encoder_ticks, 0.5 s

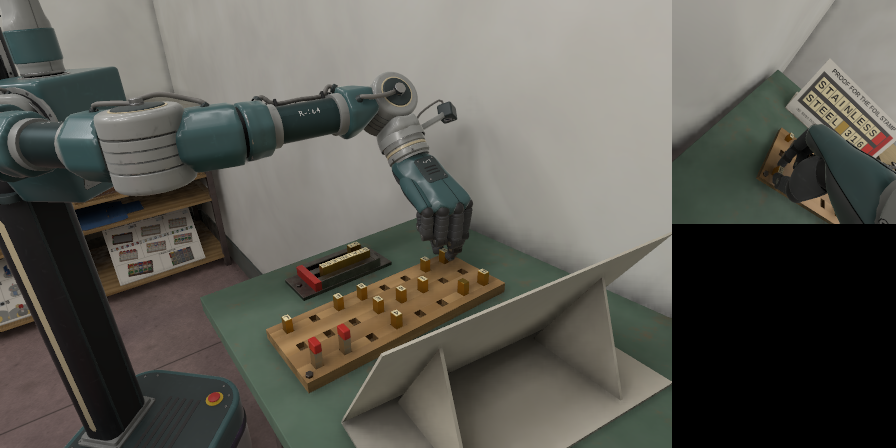R joints 91 14 -91 56 54 -88 88, 735 -98 35, 1 0 -100, 70 -71 1, 0, tips 15 35 124, 16 57 125, 6 44 72, -10 40 63, -21 39 57. Torso joints 548. Camera 738 -672 353, -24 87 -43, 97 23 -9
3083,2210,1009,2686,2659,1048,3053,0,15,35,124,16,57,125,6,44,72,-10,40,63,-21,39,57,548

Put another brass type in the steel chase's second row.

3114,2283,1025,2858,2676,961,3112,0,16,40,123,17,52,124,6,44,66,-10,41,60,-21,40,54,546
